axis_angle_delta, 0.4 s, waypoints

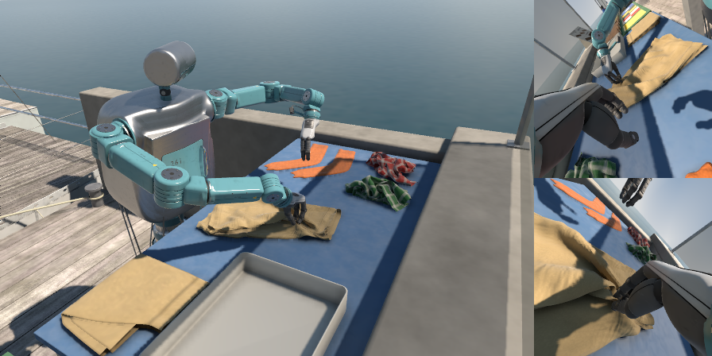R 575 84 41, 3 14 -99, 17 98 14, 0, tips 16 36 124, 22 51 125, 5 49 126. L 451 354 153, 0 0 -100, -44 90 0, 40, tips 15 -19 124, 21 -74 125, 4 -74 125. Base. Camera 1141 -831 752, -53 71 -46, 81 59 -3

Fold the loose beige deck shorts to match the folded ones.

right position: 0.1 -0.5 1.7; rotation: -0.02 0.01 1.00 1.7; thumb: 0.4 3.7 -1.8; index: -0.3 -2.3 -1.3; middle: 0.0 -1.4 -0.8
left position: 0.0 0.0 0.0; gripper: 4.0; thumb: 0.0 0.0 0.0; index: 0.0 0.0 0.0; middle: 0.0 0.0 0.0
base: 0.0 0.0 0.0
